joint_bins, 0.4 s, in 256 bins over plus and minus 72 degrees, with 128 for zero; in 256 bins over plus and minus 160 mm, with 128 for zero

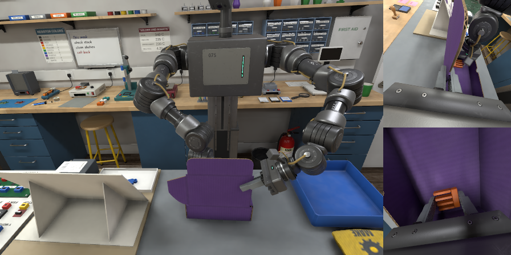R joints 84 8 -118 77 -61 0 71, 542 -110 18, 0 0 -100, 100 -1 0, 53. L joints 84 22 -109 66 -21 42 61, 632 31 176, -7 -84 -54, -100 8 0, 7. Torso joints 889. Base. Camera 1164 -74 673, -88 -9 -47, -7 100 -5

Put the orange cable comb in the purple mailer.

129 129 129 130 127 128 129 147 128 128 128 128 128 128 128 0 128 128 128 128
